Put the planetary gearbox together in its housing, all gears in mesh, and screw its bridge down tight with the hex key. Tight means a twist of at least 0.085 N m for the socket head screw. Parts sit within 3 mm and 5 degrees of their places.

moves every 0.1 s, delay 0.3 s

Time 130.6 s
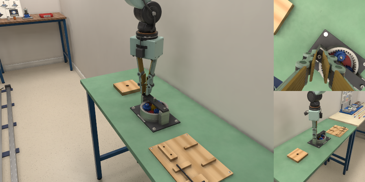C528 R511618475500600500588500453016e436449438

R499500500500459500500
R500500500500459500500
R500500500500458500500
R500500500500458500500
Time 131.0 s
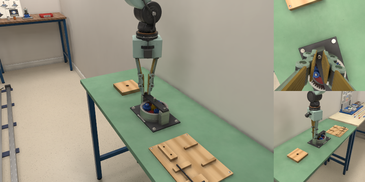C528 R511618475500600500599500513016e436449439

R500500500500459500500
R500500500500459500500
R500500500500458500500
R500500500500458500500
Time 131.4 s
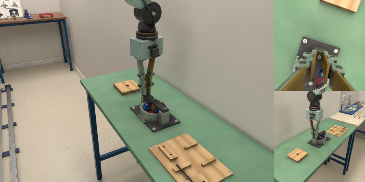C528 R511618475500600500573500569016e436449438

R500500500499459500500
R500500500499459500500
R500500500500458500500
R500500500500458500500
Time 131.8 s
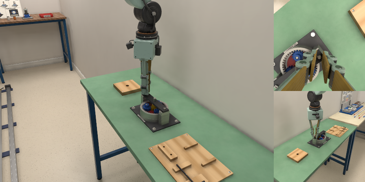C528 R511618475500600500519500598016e436449438

R500500500500459500500
R500500500500459500500
R500500500500458500500
R500500500500458500500
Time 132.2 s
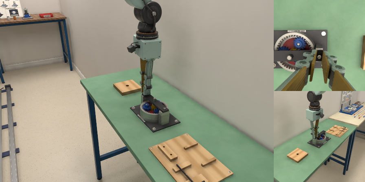C528 R511618475500600500458500591016e436449439

R500500500500459500500
R500500500500459500500
R500500500500458500500
R500500500500458500500
